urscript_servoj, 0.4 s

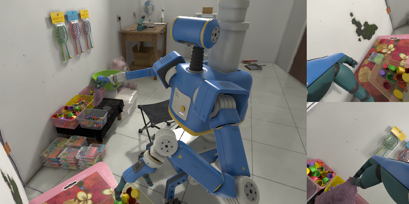R joints -32 68 23 101 7 -24 69, 477 -676 261, 54 -30 -78, 68 -39 62, 0, tips 15 37 125, 17 51 125, 6 45 63. L joints 12 51 7 130 47 -97 29, 483 320 285, 0 0 -100, -100 0 0, 96, tips 15 12 123, 21 -106 124, 4 -106 125. Torso joints 118. Base. Camera 593 735 867, -34 -81 -48, -92 39 0
servoj([-0.5580, 1.1849, 0.4051, 1.7653, 0.1242, -0.4143, 1.2042]) # right
rq_move(255) # right
set_thumb([0.015, 0.037, 0.125]) # right
set_index([0.017, 0.051, 0.125]) # right
set_middle([0.006, 0.045, 0.063]) # right
servoj([0.2078, 0.8834, 0.1283, 2.2717, 0.8224, -1.6954, 0.5044]) # left
rq_move(0) # left
set_thumb([0.015, 0.012, 0.123]) # left
set_index([0.021, -0.106, 0.124]) # left
set_middle([0.004, -0.106, 0.125]) # left
set_torso([0.118])
set_base([0.000, 0.000, 0.0000])

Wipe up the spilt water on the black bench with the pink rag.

servoj([-0.3940, 0.9619, 0.4421, 1.5425, -0.0971, -0.4040, 1.1655]) # right
set_thumb([0.017, 0.053, 0.120]) # right
set_index([0.020, 0.034, 0.118]) # right
set_base([0.000, 0.000, -0.0002])
